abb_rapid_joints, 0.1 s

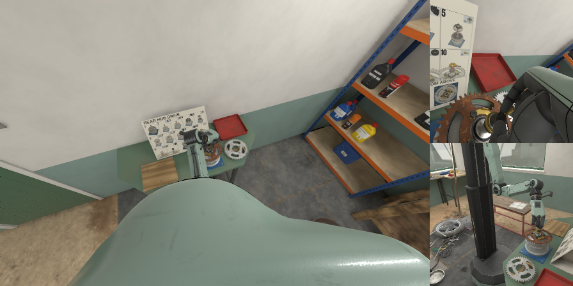R joints 2 6 105 -28 -86 45, 583 -99 201, -1 0 -100, 62 -78 0, 7, tips 23 37 129, 24 73 130, 8 52 84, -13 49 75. Torso joints 826. Base. Head -14 58. Camera 97 -17 993, 52 -13 -84, -24 -97 0
MoveAbsJ [1.9,6.4,105.2,-27.5,-86.4,44.9], vmax, fine, tool0;
g_MoveTo 6.8;
Set_thumb [22.6,36.6,128.9];
Set_index [24.1,72.7,130.2];
Set_middle [8.0,52.3,83.6];
Set_ring [-13.4,48.7,74.8];
Set_torso [826.4];
Set_base [0.0,0.0,0.0];
Set_head [-13.9,57.7];

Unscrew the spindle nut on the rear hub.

MoveAbsJ [6.4,4.0,108.0,-17.2,-79.5,26.8], vmax, fine, tool0;
g_MoveTo 0.0;
Set_thumb [22.6,43.6,125.9];
Set_index [24.9,67.3,128.2];
Set_middle [8.0,52.3,80.6];
Set_ring [-13.4,49.6,72.6];
